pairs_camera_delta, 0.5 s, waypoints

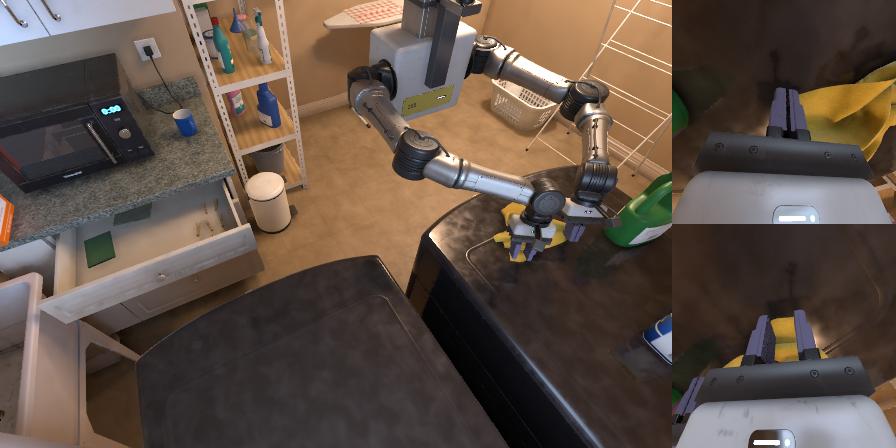R 504 77 913, -2 83 55, -99 -11 12, 27. L 671 31 954, -1 87 48, -100 -5 8, 2. Base. Camera 1088, -3 -62 -78

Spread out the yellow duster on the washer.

R: position x=+2 y=+21 z=+21 rotation rx=-0.1 ry=+0.1 rz=+0.0 | L: position x=+0 y=+0 z=+0 rotation rx=+0.0 ry=+0.0 rz=+0.0 grip=-1 | base forward=+0 left=+0 turn_left=+0.0
